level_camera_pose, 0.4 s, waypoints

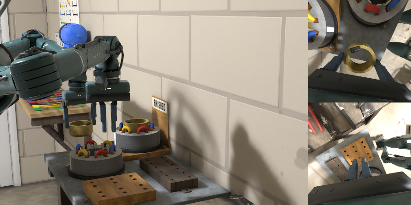R -124 304 1177, 0 100 0, -99 0 -16, 13. L -272 400 1612, 1 100 0, -91 1 -42, 88. Base. Camera 1367, 0 20 98, 100 2 0
R469576544500600500401500484013 L432600653501600500409501458088 B500500500

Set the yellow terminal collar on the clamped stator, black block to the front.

L435593647501600500400501495078
